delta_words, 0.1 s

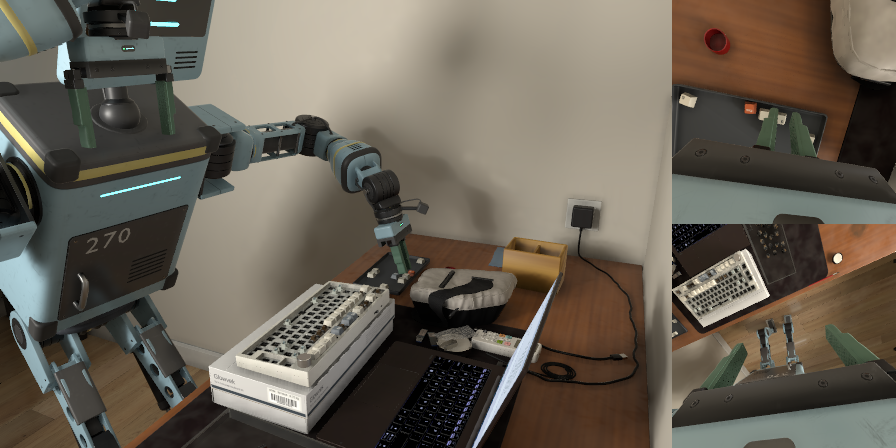R -281 103 737, 1 100 0, -61 0 -79, 110. L 156 523 1245, 27 95 -14, -47 0 -88, 18. Base. Camera 1319, -1 31 95, 100 2 0

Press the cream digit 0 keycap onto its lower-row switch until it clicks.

R right 0 L down 5 tipaway 0 B500500500
